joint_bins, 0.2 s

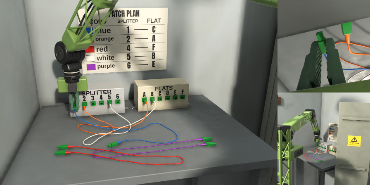R joints -6 71 62 1 47 37, 1089 112 51, 0 1 -100, -52 -85 -1, 11. Torso joints 874. Base. Camera 212 545 444, 71 -63 -32, -67 -74 -1

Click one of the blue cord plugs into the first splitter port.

128 129 125 125 129 131 0 128 128 128 128
